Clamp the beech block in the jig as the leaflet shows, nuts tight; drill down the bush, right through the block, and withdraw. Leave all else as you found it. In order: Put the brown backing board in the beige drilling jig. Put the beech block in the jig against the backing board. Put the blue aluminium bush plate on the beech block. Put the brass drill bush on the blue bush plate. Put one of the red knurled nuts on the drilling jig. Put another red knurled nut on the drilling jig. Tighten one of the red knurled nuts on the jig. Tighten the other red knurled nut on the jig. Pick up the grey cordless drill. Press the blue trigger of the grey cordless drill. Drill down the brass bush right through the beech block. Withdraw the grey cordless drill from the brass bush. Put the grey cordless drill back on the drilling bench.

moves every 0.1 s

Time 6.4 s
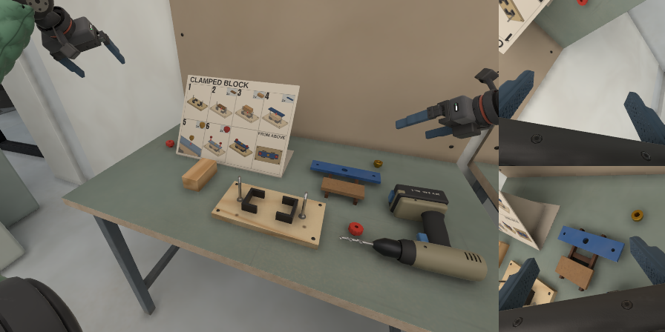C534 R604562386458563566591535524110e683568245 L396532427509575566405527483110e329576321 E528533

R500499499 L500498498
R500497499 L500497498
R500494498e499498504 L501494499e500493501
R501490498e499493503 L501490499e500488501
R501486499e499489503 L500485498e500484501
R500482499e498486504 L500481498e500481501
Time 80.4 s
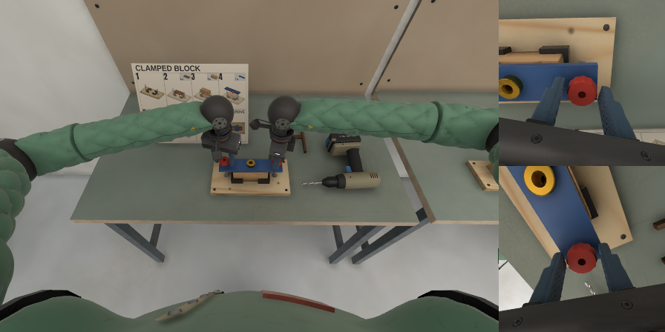C555 R523658367501600500513500599041e643588334 L479658367500600500401500516042e360608327 E500554

R500499499500442501500e497484508 L501499499500443500500
R500499499500443500500 L501499498500443501500
R500498499500444500500 L500499499501444501500
R500498499500444500500 L499499499501444500500
R500499499500444500500 L500499499500444500500
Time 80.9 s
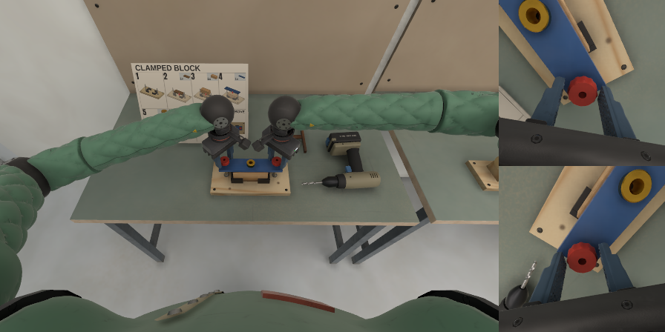C555 R523658366500600500419500559041e643579337 L479657367500600500438500422042e363619321 E500554

R499499499499453500500e495486508 L500499499500453500500
R500499499499466500484 L500499499500466500483
R500498499500496500500 L499499499500496500500
R500499499500524500500 L500499499500524500500
R500499499500544500500 L500499499501543500500
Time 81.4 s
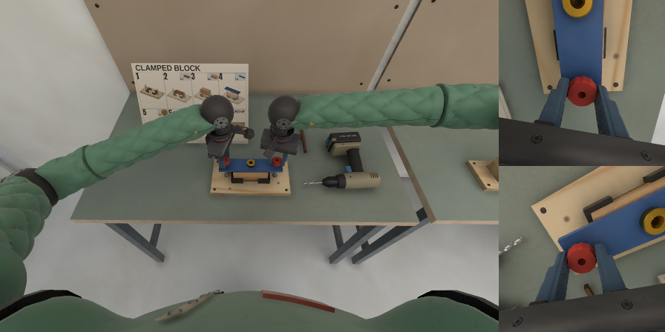C555 R523658366500600499405500531032e643576338 L479658367500600500466500406032e365624319 E500554

R500499499501554500500 L501499499501554500500
R500499499500556500492 L501499499500557501500e494474516
R500499499500558500500 L501499499500558500493
R500499499500557500500e497514497 L500499499500556500500
R500499499500558500500 L500499499500558500500
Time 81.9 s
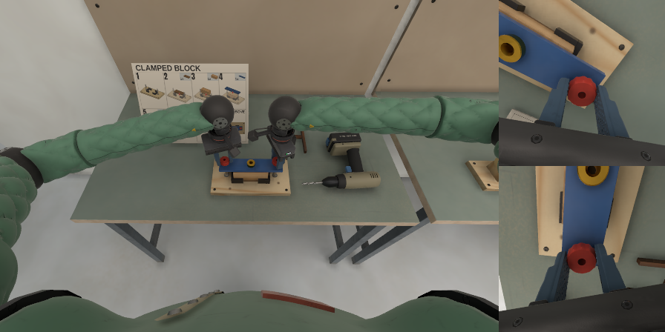C555 R523658367500600500478500597032e644585335 L479658367500600500402500481031e361611326 E500554

R500499499500557499500 L500499499500557500500
R500499499500557499500 L501499499500557500500
R500499499500556500500 L501499499500556500500
R500499499500557500500 L501499499500557500500
R500499499500557500500e496517495 L501499499500557500500e500480511
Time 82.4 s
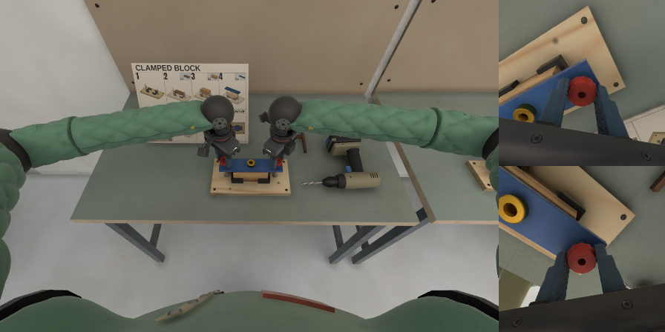C555 R523658366500600500573500568032e644594331 L479658367500600500434500576031e359601331 E500554

R500499500500557500500 L500499499500557500500
R500499500500558500500 L500499499500558500500
R500499500500557499500 L501499499500557500500
R500499500500557499500e494518495 L501499499500557500500
R500499500500556500500 L501499499500556500500
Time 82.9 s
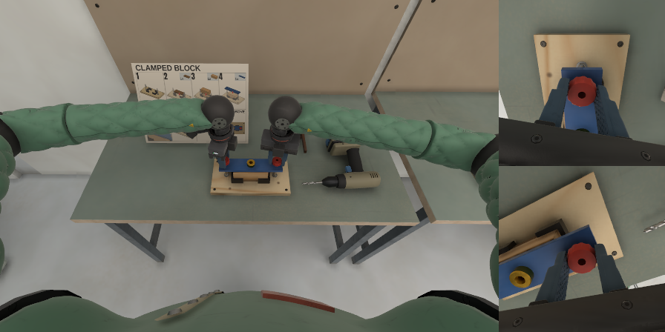C555 R523658367500600500595500470032e643604327 L479658367500600500534500594031e358591335 E500554

R500499500500557499500 L501499499500557500500
R500499500500558499500 L501499499500558500500e502482509
R500499500500554500500 L501499499500554500500
R500499499500547500500 L501499499500547500500
R500499499500535500500e494511496 L501499499500535500500
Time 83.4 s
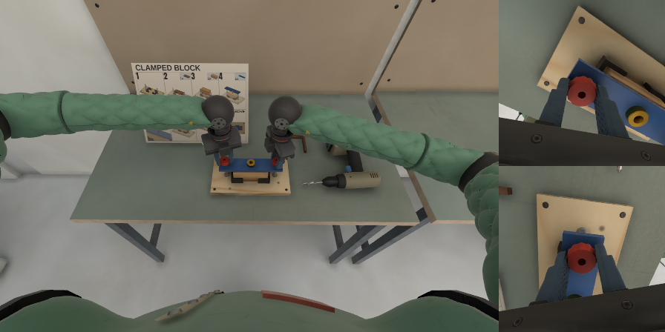C555 R523658367500600500526500404032e640614322 L479658367500600500597500523031e358582338 E500554

R500499499500518500500 L500499499500518500500
hold
hold
R500499499500485500510 L501499499500485500510
R500499499500469500509 L501499499500469500500
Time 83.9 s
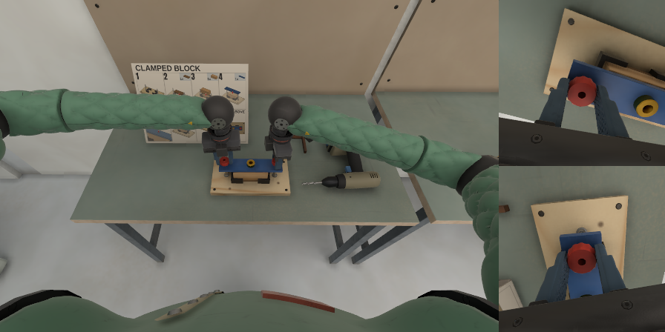C555 R523659366500600500518500402040e640615322 L479658367500600500599500515035e358581339 E500554

R500498499500455500500 L501499499500455500500
R501498499500448500500 L499499499500448500500
R500498499500444500500 L499498499500444500500
R500499499500443500500e502479512 L500498499500442500500e502516495
R500498499500444500500 L500499499501443500500
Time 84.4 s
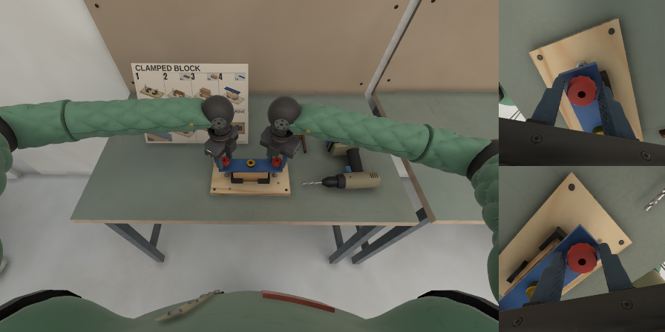C555 R523659366500600500590500457041e642605326 L479658367500600499546500589041e358589335 E500554

R501498499500443500500 L500499499501444500500
R500499499500442500500 L500499499500443500500
R500499499500444500500 L500499499500444500500
R499498499500442501500e499481510 L500499499500442500500
R500498499499443501500 L500499499501443500500
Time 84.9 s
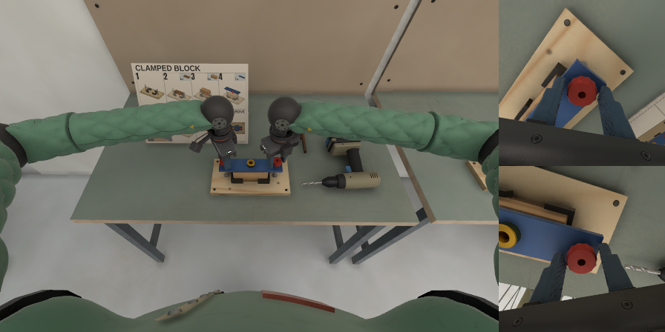C555 R523659366500600500582500557041e643595331 L479658367500600500446500584041e358599331 E500554

R500498499500442500500 L500499499501442500500e505518494
R500499499500442500500 L500499498500442500500
R500498499500444500500 L500499499500444500500
R500499499500443500500 L500499499500443500500
R500499499500443500500e497483509 L501499499500443500500
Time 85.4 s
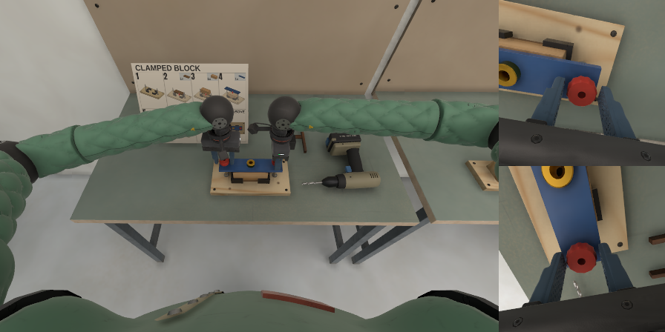C555 R523658366500600500492500600041e643586334 L479658367500600500400500495041e360609326 E500554

R500499499499442500500 L501499499500442500500
R500498499499444500500 L500499499500444501500
R500498499500444501500 L499499499500444501500
R500498499500445501500 L500499499500445500500e509521490
R500499499500453500500 L501499498500453500500
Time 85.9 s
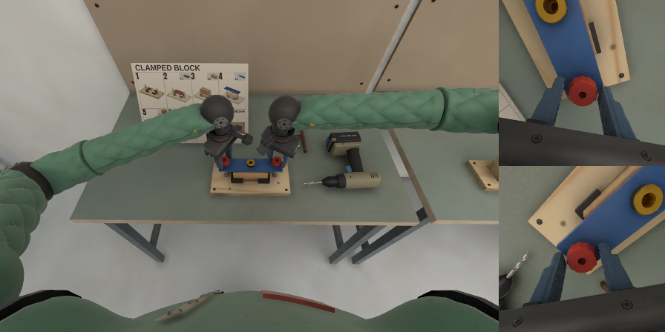C555 R523658366500600500409500542041e643578337 L479658367500600500455500411041e364622320 E500554

R499498499500467500484 L500499499501467500483
R499499499500496500500 L499500499501496500500
R500499499500524500500e498506500 L499499499500524500500
R500499499500544500500 L500498499500544501500
R500499499500553499500 L500498499500553501500
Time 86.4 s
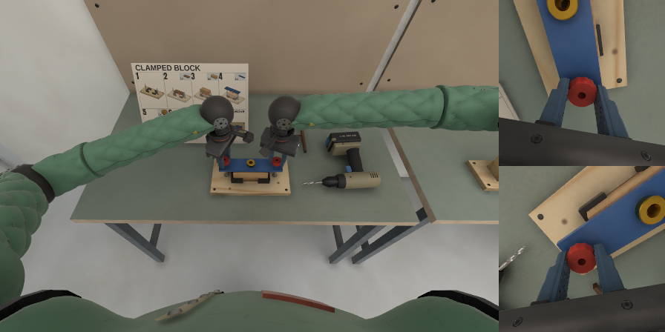C555 R523658367500600500412500548030e643578338 L479658367500600500449500414031e363621321 E500554

R500499499500557499500 L500498499500557500500
R500499499500558500500e500516495 L500498499500558500500
R500499499500558500500 L500498499500557500500
R500499499500557500500 L500498499500557500500
R500499499500558500500 L500498499500558500500e498477513
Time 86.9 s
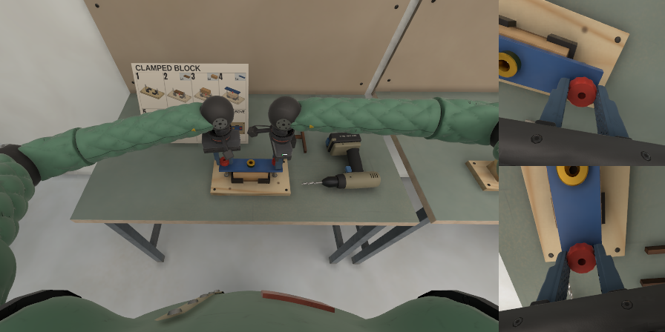C555 R523658366500600500498500600030e644587334 L479658367500600500400500501031e360609326 E500554

R500499499500557500500 L501498499500557500500
R500499499500557500500e497517495 L501498499500557500500
R500499499500558500500 L501498499500558500500
R500499499500557500500 L501498499500557500500
R500499499500558500500 L501498499500558500500
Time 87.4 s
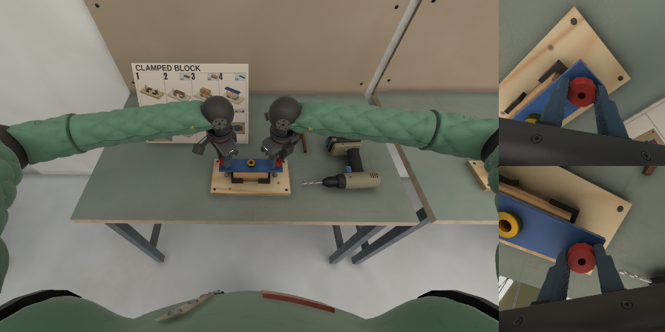C555 R523658366500600500586500551030e644596330 L479658367500600500452500588031e359598331 E500554

R500499499500557500500e495518495 L501498499500557500500
R500499499500557500500 L501498499500558500500e501480510
R500499499500558500500 L501498499500558500500
R500499499499557500500 L501498499500557500500
R500499499499557500500 L501498499500557500500
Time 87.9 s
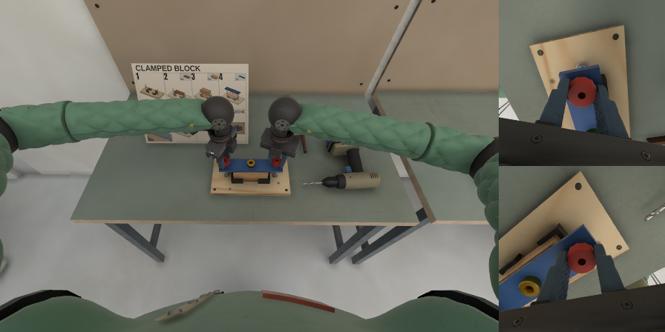C555 R523659366500600500587500451030e642606326 L479658367500600500552500585031e358589336 E500554

R500499499500558500500 L501498499500557500500
R500499499500556500500e493519494 L501498499500555500500
R500499499500546500500 L501498499500547500500e504486508
R500499499500535500500 L501498499500536500500
R500499499500519500500 L501498499500519500500
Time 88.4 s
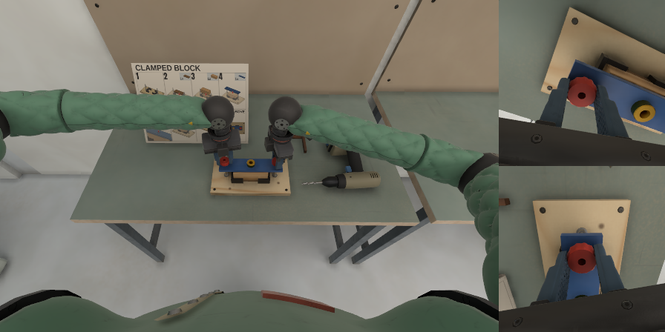C555 R523659366500600500516500401030e640615321 L479658367500600500599500513031e359581339 E500554

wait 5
R499499499
hold
hold
R499500499500485500511 L501498499500485500510
R499500499500469500500 L501498499500468500500
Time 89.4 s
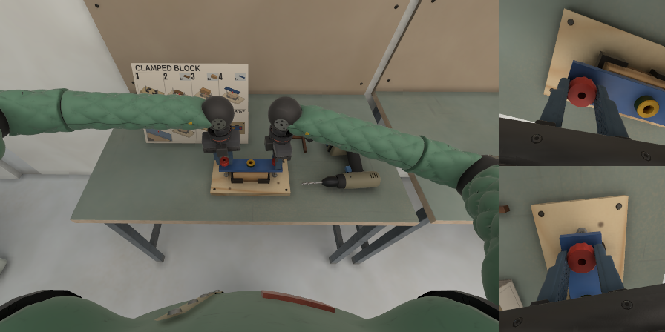C555 R523659366500600500518500402030e640615322 L479658367500600500599500514031e358581339 E500554

R499500499500455500500 L501498499500454500500
R500500499500448500500 L500499499500447500500
R500498500500444500500 L499499499500444500500
R500498499500442500500e502478513 L499499498500442500500e501515494
R500498499500442500500 L500499499501442500500
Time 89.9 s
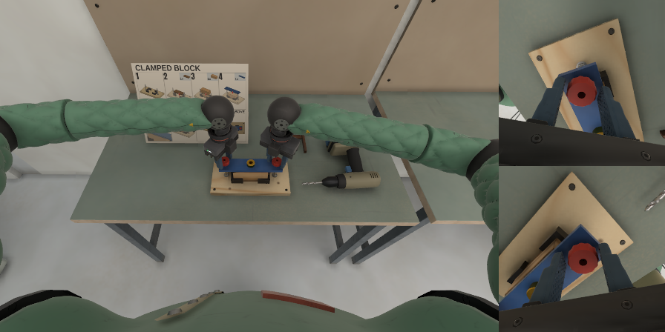C555 R523659366500600500590500457041e642605326 L479658367500600500546500589041e358589335 E500554

R501498499500443500500 L500499499501443500500
R500498499500442500500 L500499499500443500500
R500498499500442500500 L500498499500443500500
R500498499500443501500e499481510 L500499499500443500500
R500499499500443500500 L500499499501443500500
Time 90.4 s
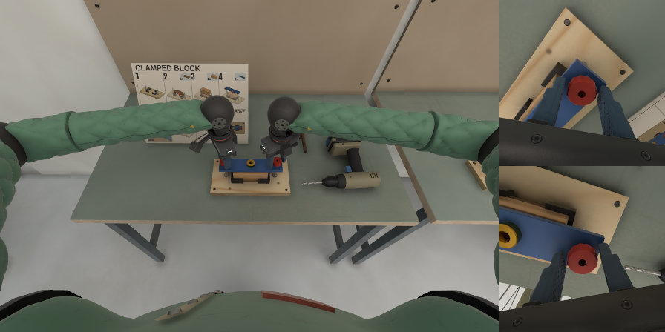C555 R523659366500600500582500557041e643595331 L479658367500600500446500584041e358599331 E500554

R500499499500443500500 L500499499501443500500
R500498499499443500500 L501499499500442500500e506519493
R500498499499444500500 L500499499500443500500
R500499499500444501500 L500499499500444500500
R500499499500443501500 L500499498500443500500
